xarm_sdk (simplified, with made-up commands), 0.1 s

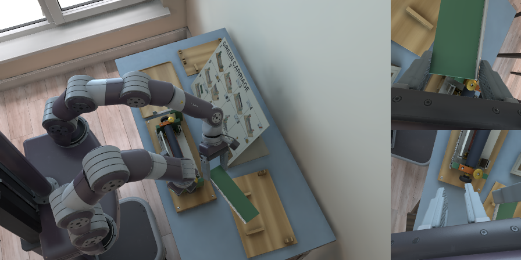R 364 -116 208, 1 21 -98, 86 49 11, 30. L 494 -90 149, -13 -56 -82, -89 -30 35, 75. Base. Camera 270 -590 1474, 14 45 -88, 94 -34 -2
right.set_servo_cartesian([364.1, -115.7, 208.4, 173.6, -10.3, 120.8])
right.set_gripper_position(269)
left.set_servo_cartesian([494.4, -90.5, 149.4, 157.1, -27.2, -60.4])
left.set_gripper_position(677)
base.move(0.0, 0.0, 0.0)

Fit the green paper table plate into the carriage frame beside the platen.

right.set_servo_cartesian([369.2, -124.1, 211.8, 176.3, -2.8, 141.6])
left.set_servo_cartesian([461.9, -67.0, 180.7, 149.1, -18.9, -47.8])
left.set_gripper_position(588)
base.move(0.0, 0.1, 0.0)
